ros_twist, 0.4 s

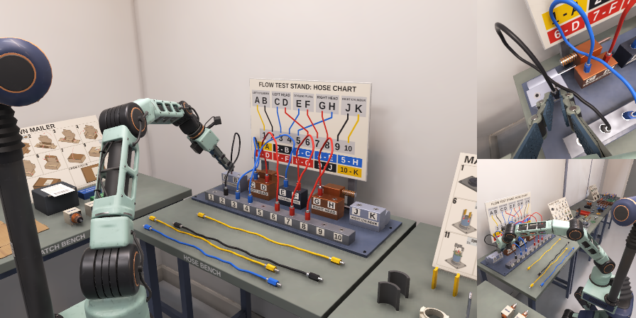R 691 282 122, 61 -15 -78, -23 -97 0, 14. Base. Camera -340 -709 572, 71 64 -29, 66 -75 -4

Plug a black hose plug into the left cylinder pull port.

twist: {linear: {x: 0.057, y: -0.015, z: -0.002}, angular: {x: -0.02, y: -0.07, z: -0.05}}
gripper: {position: 0.000}
cmd_vel: {linear: {x: 0.000, y: 0.000}, angular: {z: 0.000}}
